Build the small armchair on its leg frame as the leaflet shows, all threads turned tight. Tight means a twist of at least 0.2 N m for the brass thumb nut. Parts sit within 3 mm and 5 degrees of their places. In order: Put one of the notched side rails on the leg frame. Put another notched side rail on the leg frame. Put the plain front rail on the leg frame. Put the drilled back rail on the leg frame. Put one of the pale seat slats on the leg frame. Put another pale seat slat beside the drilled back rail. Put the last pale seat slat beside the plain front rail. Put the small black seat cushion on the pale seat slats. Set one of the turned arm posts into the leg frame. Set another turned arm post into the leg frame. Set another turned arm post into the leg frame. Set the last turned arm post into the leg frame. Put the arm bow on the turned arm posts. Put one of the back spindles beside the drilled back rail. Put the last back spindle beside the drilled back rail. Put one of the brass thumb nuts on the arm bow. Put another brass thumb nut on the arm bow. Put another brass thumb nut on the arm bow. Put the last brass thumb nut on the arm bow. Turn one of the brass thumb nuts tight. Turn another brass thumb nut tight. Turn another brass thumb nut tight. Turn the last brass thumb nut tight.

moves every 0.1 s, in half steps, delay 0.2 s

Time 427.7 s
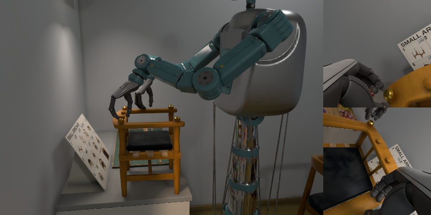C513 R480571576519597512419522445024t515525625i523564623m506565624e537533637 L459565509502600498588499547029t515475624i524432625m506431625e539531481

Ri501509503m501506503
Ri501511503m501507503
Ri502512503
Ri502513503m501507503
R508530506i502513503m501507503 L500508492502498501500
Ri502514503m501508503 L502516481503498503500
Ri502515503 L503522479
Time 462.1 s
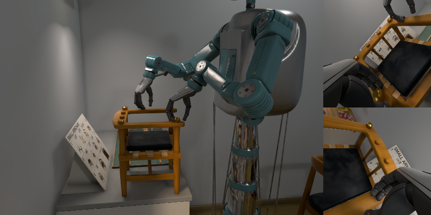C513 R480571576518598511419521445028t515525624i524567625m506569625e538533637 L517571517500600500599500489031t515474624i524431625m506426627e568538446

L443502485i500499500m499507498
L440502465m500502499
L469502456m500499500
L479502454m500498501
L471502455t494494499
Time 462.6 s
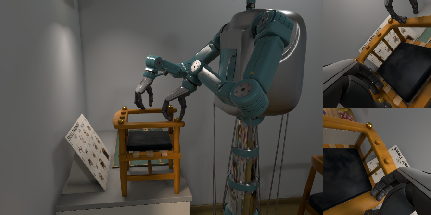C513 R480570576518598511419521445028t515525624i524568626m506569625e538533637 L512571516501600500599499488031t520478625i524432625m506433624e565538448

Ri503518501 L498500467t494491499e515480468
L545502483
L550502511t500499500
L521502536
L501502549t502501500i500501500
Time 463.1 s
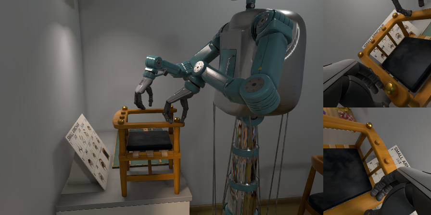C513 R480571576518598511419521445028t515525624i524568625m506569625e538533637 L516571508500600500599500489027t513473624i524432625m506432625e570534440

L506502552t501501500
L515500546i500506500
L521502538i500502500
L491502514m500507498
L447502486i500499500m500507498
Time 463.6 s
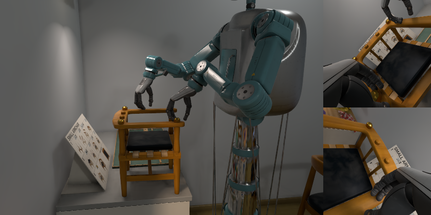C513 R480571576518598511419521445028t515525624i524568625m506569625e538533637 L518571519500600500599500489031t515475624i524432626m506426627e567540448

L442500464m500504499
L469502456m500501500e505474462
L479502454m500499501
L471502457t494495499
L498502467t494492499m500498500
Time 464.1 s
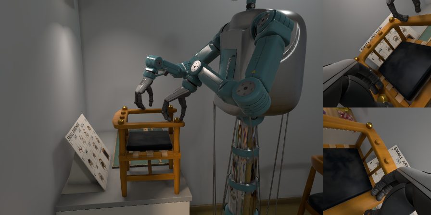C513 R480571576518598511419521445029t515525624i524569625m506569625e538533637 L512571514501600500599499488033t521480625i524432625m506433625e566537446

L543502484t498493499
L545502510t500499500
L517502537t501501500
L499502549
L506502552t501501500
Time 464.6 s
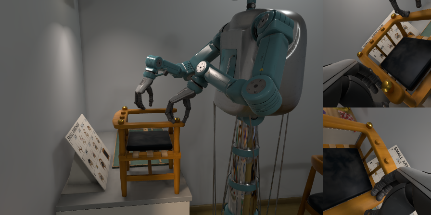C513 R480571576518598511419521445029t515525624i524569625m506569625e538533637 L516571509500600500599500489028t514474624i524430626m506431625e571535440

Ri503519503 L514502542i500504499
L521502536i500501499m500504499
L493502512m500506499
L451502485i500499500m500506499
Ri503519501 L447500465e487474472
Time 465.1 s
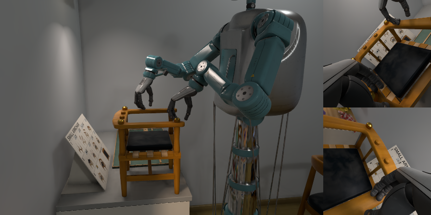C513 R480570576518598511419521445028t515525624i524568626m506569625e538533637 L519571520500600500599500489029t515475624i524432625m506430626e567541450

R505532503 L471500455m500501500e505474462
R505530505 L481502455m500499500e514478462
L472502459t495495499m500498500
Ri503518501 L489500478t496493499
L520500499
